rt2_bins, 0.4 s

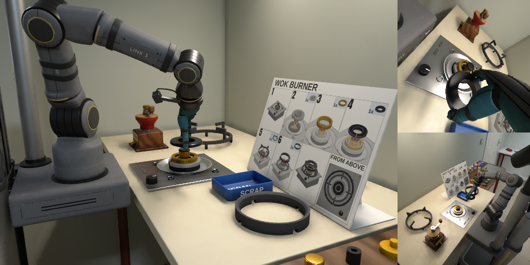R 322 -137 994, -3 -14 -99, 33 93 -14, 80, tips 15 19 106, 19 112 89, 3 112 93. Base. Camera 31 -932 1222, 37 90 -23, 92 -38 -1

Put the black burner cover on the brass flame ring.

0 163 185 112 128 128 169 48 128 128 128 128 128 128 128 128 128 128 128 128
